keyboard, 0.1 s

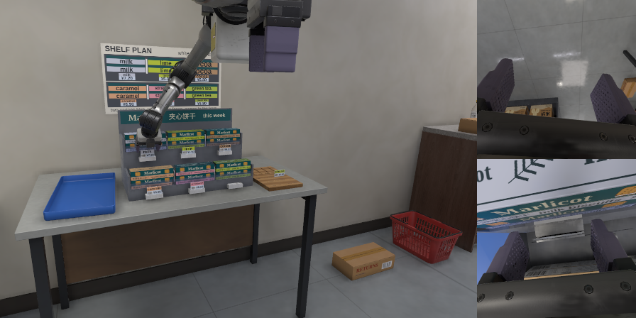R -394 326 1410, -27 77 58, 91 1 42, 76. L 42 -15 464, 0 100 0, -13 0 99, 94. Base. Camera 529, 1 25 97, 100 -3 0

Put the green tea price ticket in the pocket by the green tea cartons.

R> d11 r9 w3
